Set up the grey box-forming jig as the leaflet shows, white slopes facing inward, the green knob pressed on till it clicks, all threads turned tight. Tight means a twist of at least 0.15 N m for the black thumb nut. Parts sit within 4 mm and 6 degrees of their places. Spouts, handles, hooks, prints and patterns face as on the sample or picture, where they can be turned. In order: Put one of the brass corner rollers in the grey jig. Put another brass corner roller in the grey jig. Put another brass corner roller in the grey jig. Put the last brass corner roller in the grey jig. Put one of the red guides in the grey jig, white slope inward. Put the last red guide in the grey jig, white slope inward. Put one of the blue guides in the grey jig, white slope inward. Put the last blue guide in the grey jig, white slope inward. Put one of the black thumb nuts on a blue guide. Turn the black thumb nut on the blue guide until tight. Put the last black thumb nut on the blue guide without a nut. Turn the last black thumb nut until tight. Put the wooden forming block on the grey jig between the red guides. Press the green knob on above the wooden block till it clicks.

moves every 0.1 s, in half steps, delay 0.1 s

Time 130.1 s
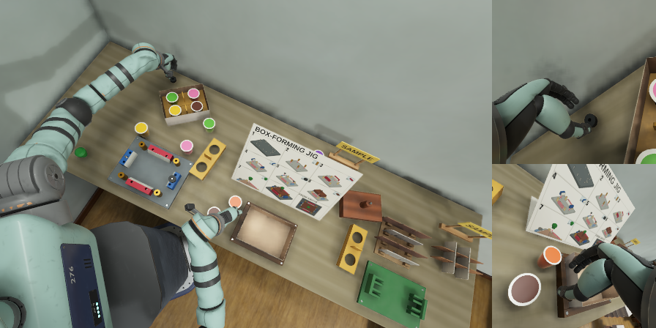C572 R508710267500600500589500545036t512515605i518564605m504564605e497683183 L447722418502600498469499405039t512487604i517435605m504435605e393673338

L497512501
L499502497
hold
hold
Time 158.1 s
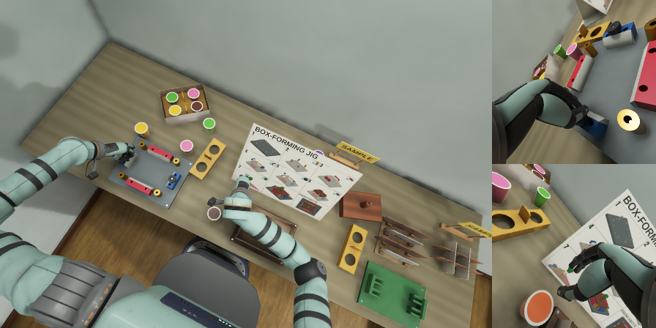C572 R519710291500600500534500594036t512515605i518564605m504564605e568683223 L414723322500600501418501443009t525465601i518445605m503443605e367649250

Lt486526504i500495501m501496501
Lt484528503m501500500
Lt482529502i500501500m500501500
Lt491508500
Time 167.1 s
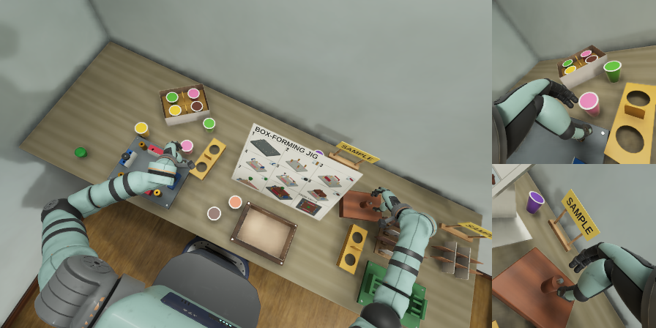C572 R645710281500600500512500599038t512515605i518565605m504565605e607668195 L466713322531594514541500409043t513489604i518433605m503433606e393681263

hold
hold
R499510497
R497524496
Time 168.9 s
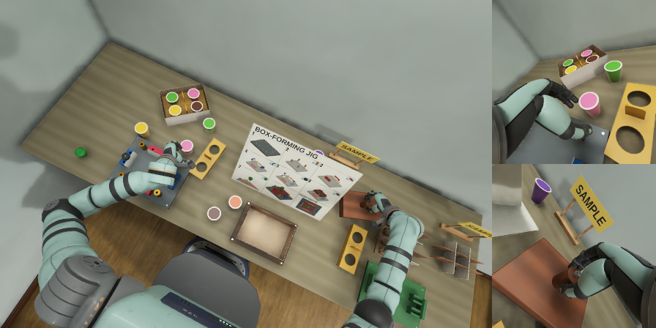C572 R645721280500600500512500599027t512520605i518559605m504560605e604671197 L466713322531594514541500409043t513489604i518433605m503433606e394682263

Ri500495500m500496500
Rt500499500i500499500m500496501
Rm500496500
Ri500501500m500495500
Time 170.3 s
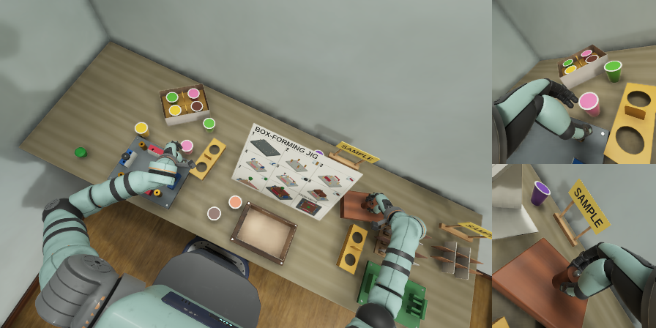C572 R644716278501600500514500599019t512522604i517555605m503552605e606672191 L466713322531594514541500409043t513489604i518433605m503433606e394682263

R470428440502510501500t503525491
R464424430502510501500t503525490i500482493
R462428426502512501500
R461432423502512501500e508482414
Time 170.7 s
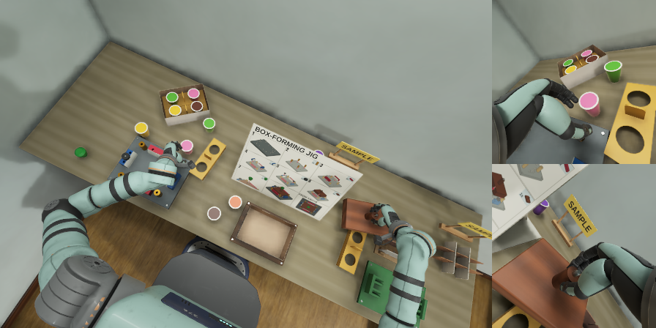C572 R636702263501600502522498598018t512523604i520555605m504552605e610670171 L466713322531594514541500409043t513489604i518433605m503433606e394682263

R461438423502512501500e505480417
R462448426502512501500e503474420
R465460432502510501500e499474428
R475472449502506501500e496480446
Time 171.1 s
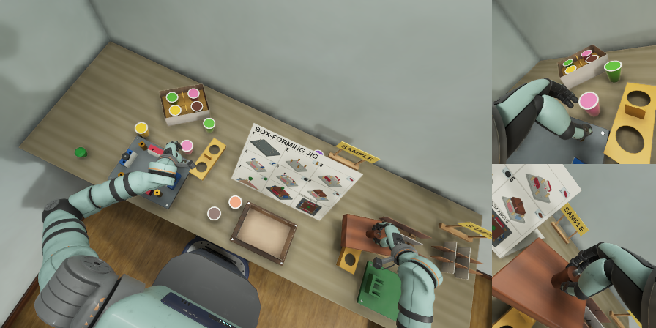C572 R628691248502600504530496595018t512523604i520554605m504552605e610665153 L466713322531594514541500409043t513489604i518433605m503433606e394682263

R483484468502504501500e497488467
R490490484
hold
hold
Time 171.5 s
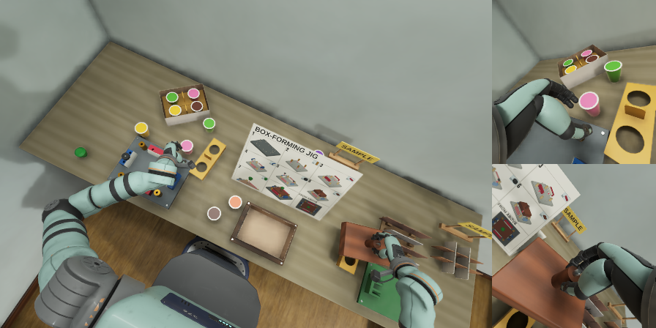C572 R626690244501600504532495595018t512523604i520554605m504552605e609663148 L466713322531594514541500409043t513489604i518433605m503433606e394682264

hold
Rt505524491
hold
hold
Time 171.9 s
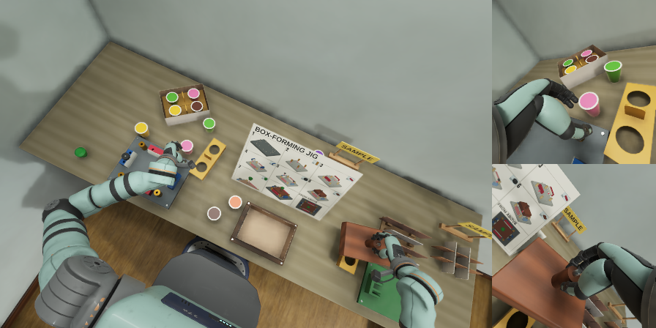C572 R626690243501600504532495595018t513523604i520554605m504552605e609663148 L466713322531594514541500409043t513489604i518433605m503433606e394682263

hold
hold
B499502500
R497494496i496481492m500493497 B496508500
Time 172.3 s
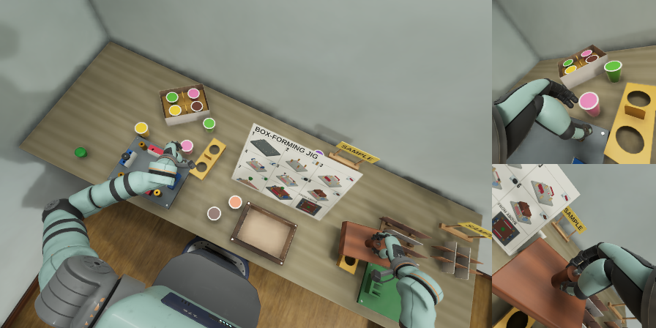C572 R626690244501600504532496595018t513523604i520554605m504552605e609663148 L466713322531594514541500409043t513489604i518433605m503433606e394682264

B493518501
B489527502
Ri500481493 B485536502
R488490501 B482543502
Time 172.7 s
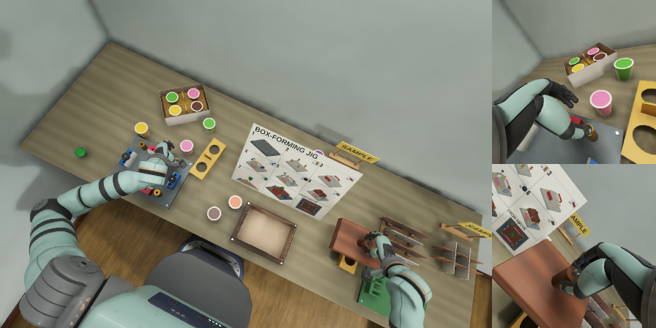C572 R614690245501600504531496595018t515523604i515555605m503551604e597663149 L453713323531594514542500409043t513489604i518433605m503433606e381681264

B480550502
Rt500525491m501495498 B478555502
B476558503
B475560503
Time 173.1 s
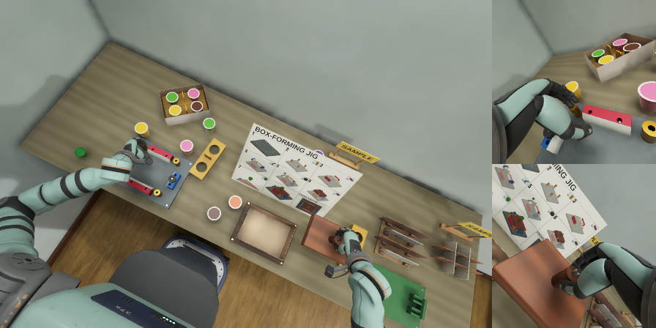C572 R588690248501600504531496595018t515523604i516555605m504551605e572663152 L427713324531594514542500409043t513489604i518433605m503433606e355682265

Rt499525491 B474562503
B475562503
B476560503
B477556503
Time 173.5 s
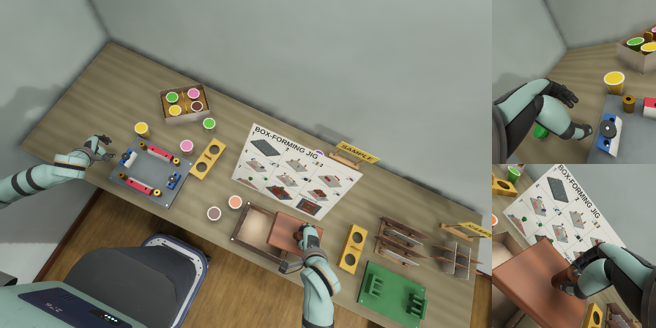C572 R557690251501600504530495595018t513523604i516555605m504552605e543663155 L396713326531594515543500410043t513489604i518433605m503433606e325682266

B478551503
B481546502
B485539501
B488530501
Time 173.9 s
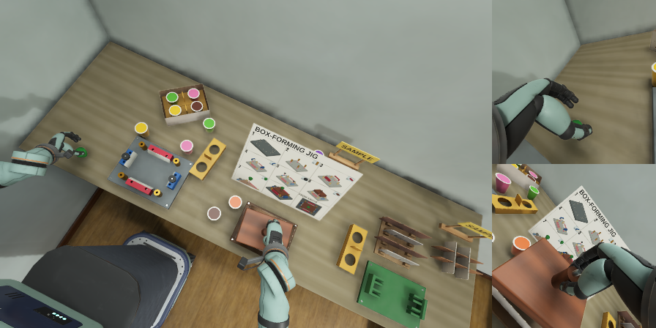C572 R534690253502600504529495596018t513523604i516555605m504552605e521663158 L372713327531594515544500410043t513489604i518433605m503433606e303682267

Rt500525491 B491521501
B495512501
hold
hold
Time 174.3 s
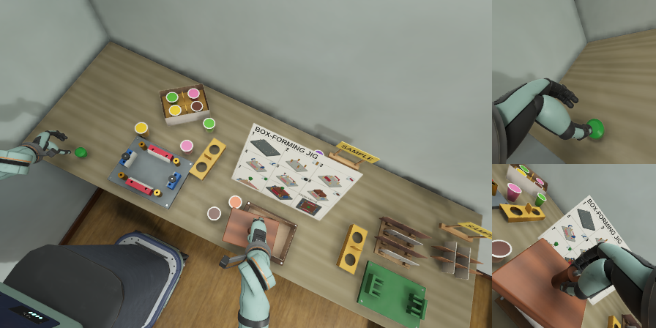C572 R528690254502600504529495596018t511523604i516555605m504552605e514663158 L365713328531594515544500410043t513489604i518433605m503433606e296682267

hold
hold
hold
hold
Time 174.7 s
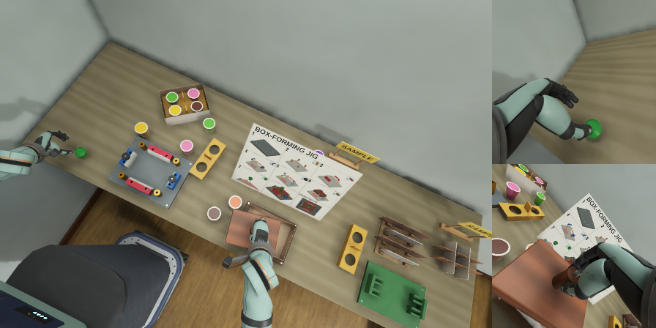C572 R529690254501600504529495596018t511523604i516554605m504552605e514663158 L366713327530594515544500410043t513489604i518433605m503433606e296682267

hold
hold
hold
R487496504 L497506496t500504500i500496500m500496500
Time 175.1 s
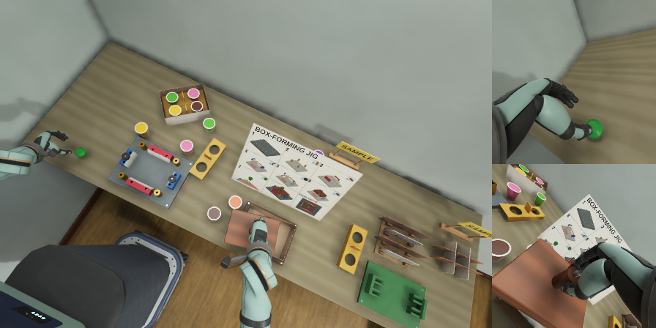C572 R529690254501600504529496596018t511523604i516554605m504552605e514663158 L366713328530594515544500410043t513489604i518433605m503433606e296682267

R470496514 L494518495
R447498529500502500500 L491528495
R427500541500504500500 L491532495
R413498550503504499500e496530559 L491528495
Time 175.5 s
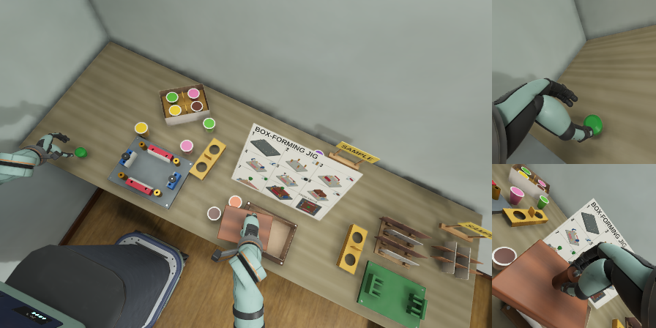C572 R518691260501600504531496595018t511523604i516554605m504552605e515665164 L365719327530594515544500410051t513492604i518429605m503429605e295683265

R407498553503504499500e493536571 L493520496
R403498553e490532580 L496510495
R403498553500502500500e483532586
R405498552502504501500
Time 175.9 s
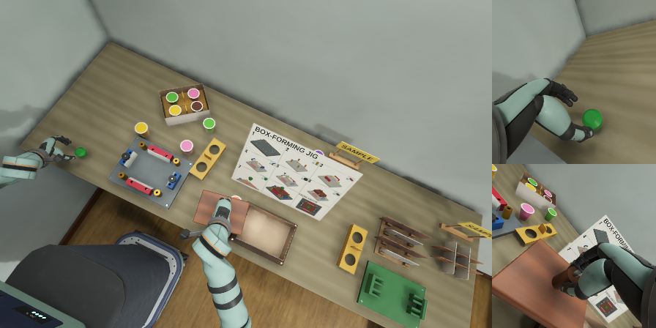C572 R498692272502600505533495594018t511523604i516554605m504552605e513673181 L364722326530594515544500410051t513492604i518429605m503429605e295683263

R405498552502504501500
R405500552502504501500
R404500554
R405500552500502500500t504525491i501482493m500494498
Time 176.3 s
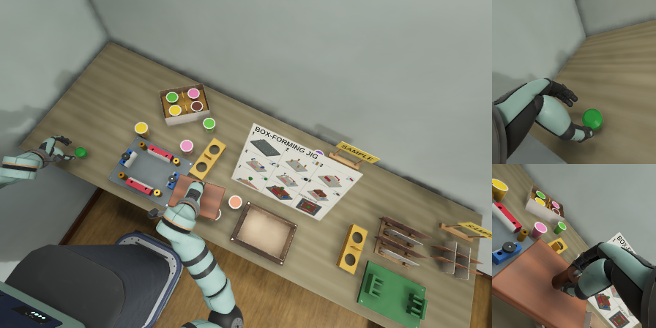C572 R478693285502600506536494593018t510523604i516554605m504552605e504679202 L364722326530594515544500410051t513492604i518429605m503429605e295683263

R405500552500504500500
R405502552502504501500
R406504551502504501500
R406506551502504501500
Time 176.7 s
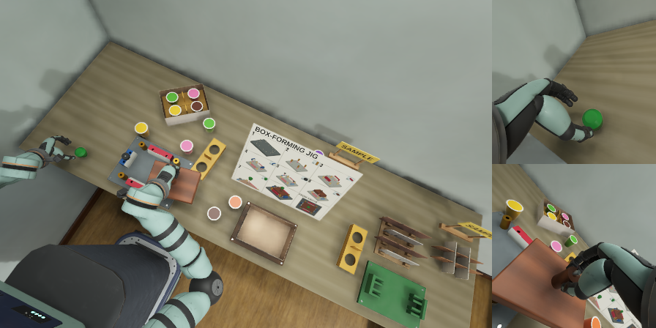C572 R457695298503600505539494592018t510523604i519554605m503552605e490682220 L364722326531594515544500410051t513492604i518429605m503429605e295683263

R409508550
R417514547502502501500
R428518539502504501500
R450514526t505525490
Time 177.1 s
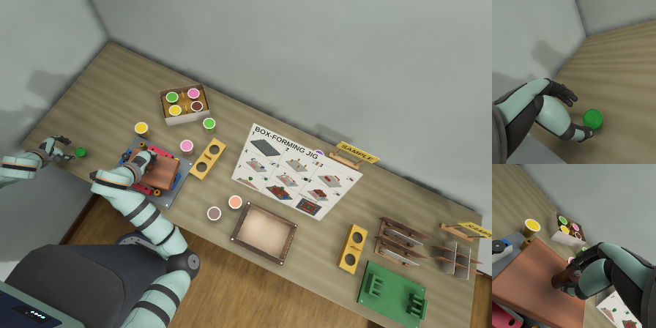C572 R438699309503600506542493591018t510523604i519554605m503552605e475681232 L364722326531594515544500410051t513492604i518429605m503429605e295683263

R469508516
R488504505502500501500
hold
Rt506524490
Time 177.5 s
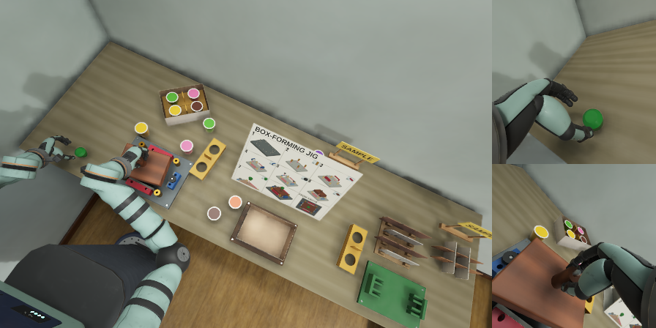C572 R434701311503600506542493590018t510523604i519554605m503552605e471681234 L364722326531594515544500410051t513493604i518429605m503429605e295683263

hold
hold
hold
R502494496
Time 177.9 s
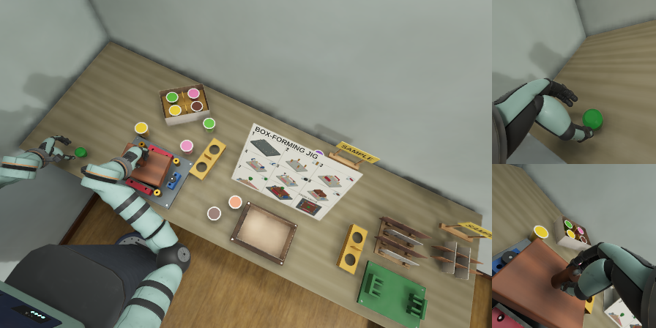C572 R434701311503600506542493590018t512523604i519554605m503552605e471681234 L364722326531594515544500410051t513492604i518429605m503429605e295683263

L502496496
R504494497t505524491i497481492
hold
hold
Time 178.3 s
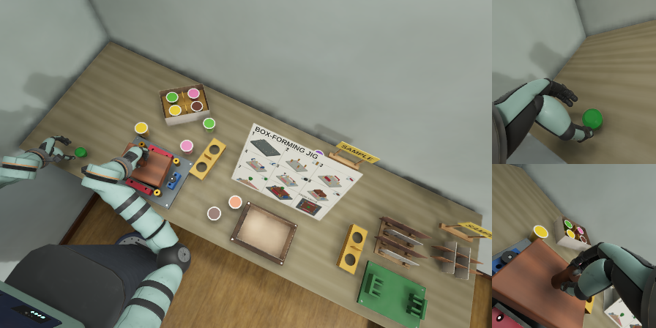C572 R435701311503600506542493590018t513523604i516555605m503551605e472681234 L364722326531594515544500410051t513493604i518429605m503429605e295683263

hold
L501498498
Re504494505 L503502499
R503496499499502502500t500525490m501496498 L505506498
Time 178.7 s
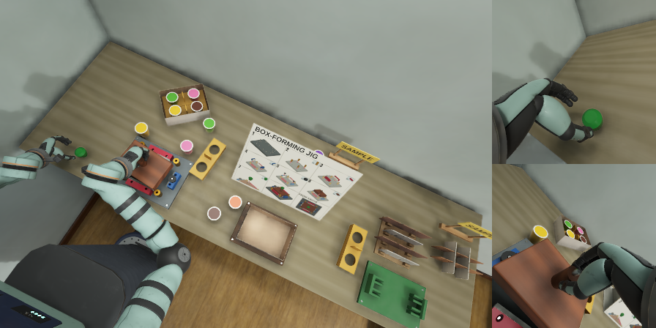C572 R434701311503600506542493590018t515523604i515555605m503551605e472680234 L364722326531594515544500410051t513493604i518429605m503429605e295683263

R504496500 L504508497
R504496500 L503508499
R505494498498502499500 L503506499
R504496497t500525491 L504506500500502500500
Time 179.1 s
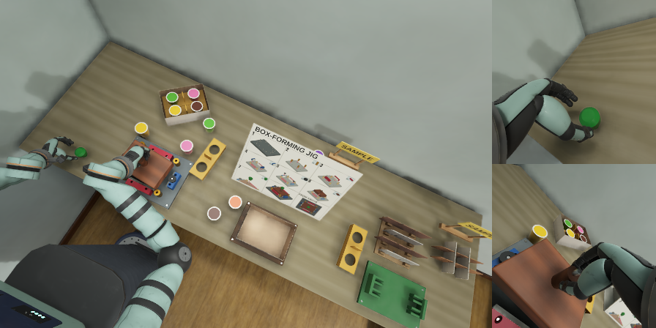C572 R435701312503600505543494590018t514523604i515555605m503551605e472680234 L365725327531594515544500410051t513493604i518429605m503429605e296684263

R501500498 L504504497
R501504498 L504502497
R502506496 L503502499
R502506496t499525490 L503502499
